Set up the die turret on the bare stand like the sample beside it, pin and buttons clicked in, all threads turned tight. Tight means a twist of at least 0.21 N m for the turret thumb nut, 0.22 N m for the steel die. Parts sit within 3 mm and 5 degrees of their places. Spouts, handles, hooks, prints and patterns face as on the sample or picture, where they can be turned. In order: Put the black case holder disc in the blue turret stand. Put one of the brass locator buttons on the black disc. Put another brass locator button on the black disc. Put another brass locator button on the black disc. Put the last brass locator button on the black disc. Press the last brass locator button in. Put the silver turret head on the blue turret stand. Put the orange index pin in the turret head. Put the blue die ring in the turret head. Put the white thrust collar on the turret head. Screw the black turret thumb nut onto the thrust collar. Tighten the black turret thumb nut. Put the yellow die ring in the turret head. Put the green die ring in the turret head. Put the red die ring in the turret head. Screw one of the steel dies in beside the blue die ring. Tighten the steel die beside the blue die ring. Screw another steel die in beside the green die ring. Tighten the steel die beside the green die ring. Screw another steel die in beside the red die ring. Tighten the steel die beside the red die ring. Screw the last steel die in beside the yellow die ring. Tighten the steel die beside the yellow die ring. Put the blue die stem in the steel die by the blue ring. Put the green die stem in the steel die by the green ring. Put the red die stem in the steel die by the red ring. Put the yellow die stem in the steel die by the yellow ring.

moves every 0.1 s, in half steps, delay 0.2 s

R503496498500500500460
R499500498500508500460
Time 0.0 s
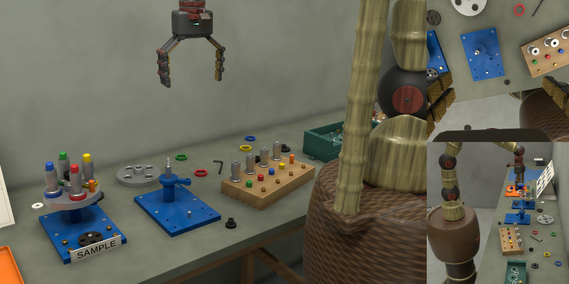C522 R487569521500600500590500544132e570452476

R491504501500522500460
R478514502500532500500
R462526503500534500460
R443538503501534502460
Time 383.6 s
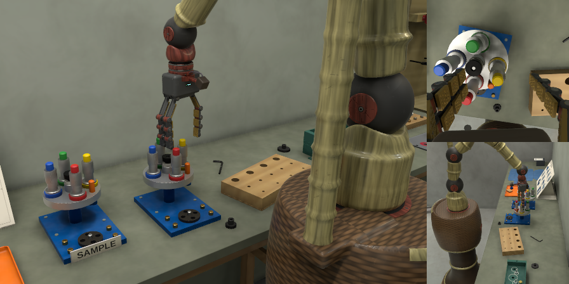C522 R480605523500600500567500574100e537464473

R514422489
R527416476
R540424466
R548440460
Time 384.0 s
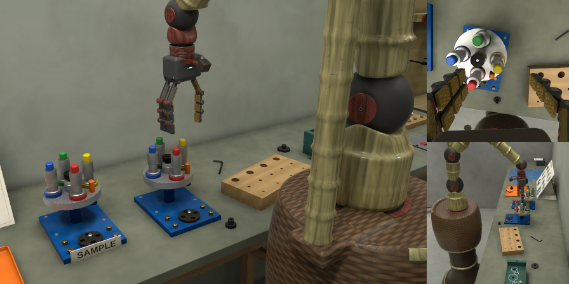C522 R482591521500600500567500574100e545457466

R543458463
R529474475
R516488488
R508496495
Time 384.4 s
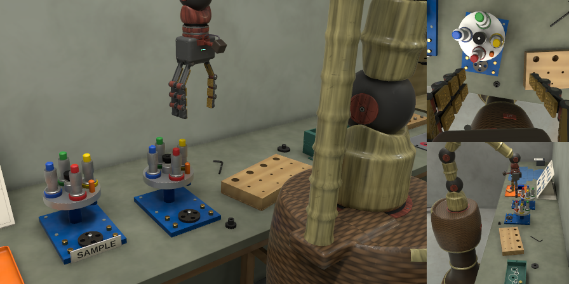C522 R490581514500600500567500574100e555453457

hold
hold
R504496500
hold
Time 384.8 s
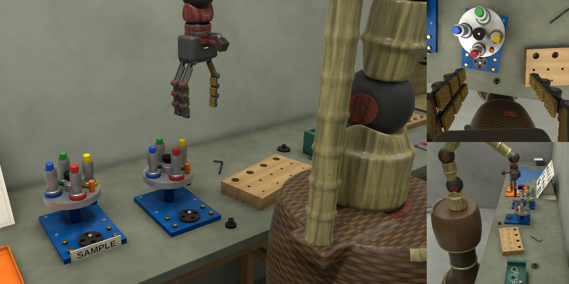C522 R491581513500600500567500574100e556452456

hold
R503496501
hold
hold
hold
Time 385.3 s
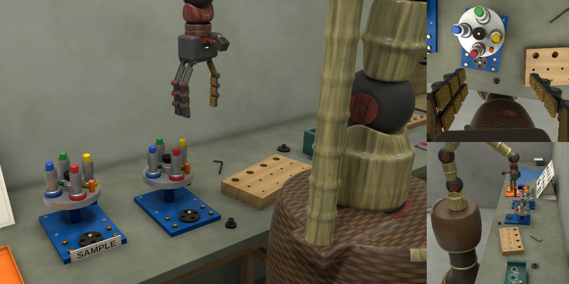C522 R491581513500600500567500574100e556452456

hold
hold
hold
hold
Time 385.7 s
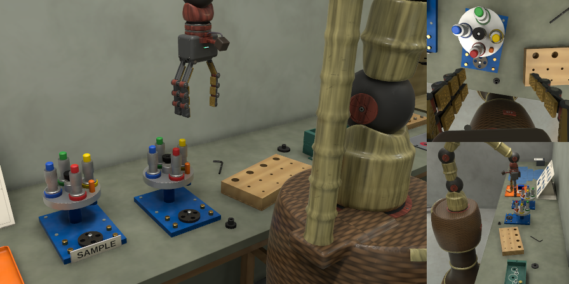C522 R491581513500600500567500574100e556452456

hold
hold
hold
hold
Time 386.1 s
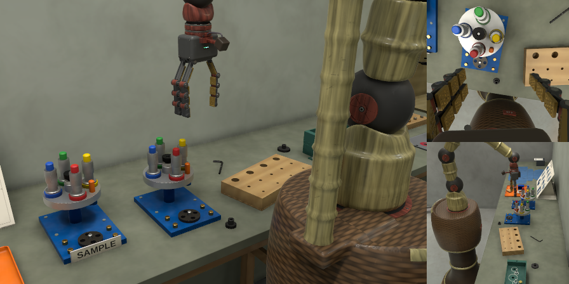C522 R491581513500600500567500574100e556452456

done
